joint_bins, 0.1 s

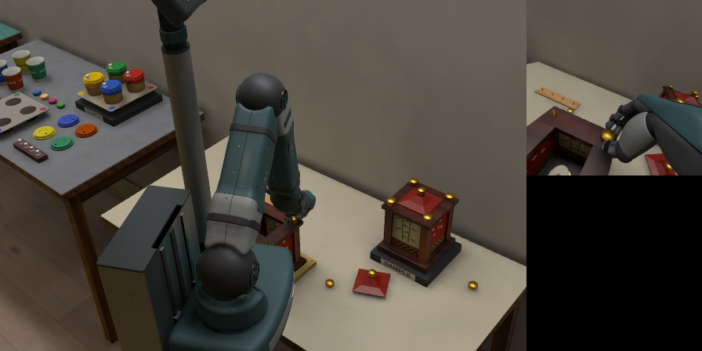R joints -87 40 127 -30 35, 56 508 188, -34 20 -92, 51 86 0, 19, tips 14 29 124, 24 64 126, 5 61 124. Torso joints 753. Base. Camera 430 -855 1361, -26 77 -59, 96 27 -7

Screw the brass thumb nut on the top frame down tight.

128 128 128 128 128 83 129 125 128 128 132 127 128 132 128 128 128 128 128
